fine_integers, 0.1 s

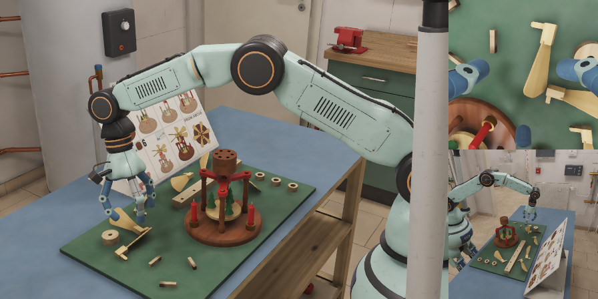R 533 231 111, -27 8 -96, 87 -42 -27, 81, tips 0 -43 147, 37 21 147, -52 30 147. Base. Camera -161 903 738, 50 -75 -44, -83 -56 2
53313,23078,11105,-24654,-15616,2725,8135,0,-4316,14657,3709,2133,14682,-5194,3018,14672,0,0,0

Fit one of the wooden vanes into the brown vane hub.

54565,24510,8912,-25345,-14203,2952,8145,0,-4303,14658,3705,2122,14689,-5237,3005,14691,-3,-18,1
